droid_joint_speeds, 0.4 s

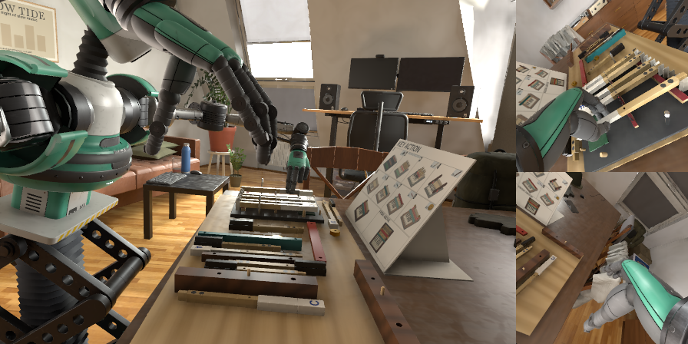R joints 120 98 -70 123 -88 88 -154, 418 -384 304, 1 0 -100, 100 -1 1, 96, tips 15 -12 123, 21 106 124, 4 106 125, -13 107 122, -28 104 102. L joints 101 55 -98 44 135 -93 -101, 555 418 67, -7 -5 -100, 0 100 -5, 7, tips 15 -36 124, 23 -58 126, 6 -58 125, -10 -43 56, -22 -42 50. Torso joints 164. Base. Camera 486 -734 352, -4 98 -20, 100 5 5

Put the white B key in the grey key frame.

[0.00, 0.00, 0.00, 0.00, 0.00, 0.00, 0.00, 0.00, 0.000, 0.000, 0.000, 0.000, 0.000, 0.000, 0.000, 0.000, 0.000, 0.000, 0.000, 0.000, 0.000, 0.000, 0.000, -0.05, -0.02, 0.01, -0.03, 0.00, 0.03, -0.04, 1.00, 0.000, 0.000, 0.000, 0.000, 0.000, 0.000, 0.000, 0.000, 0.000, 0.000, 0.000, 0.000, 0.000, 0.000, 0.000, 0.000, 0.000, 0.000, 0.000]
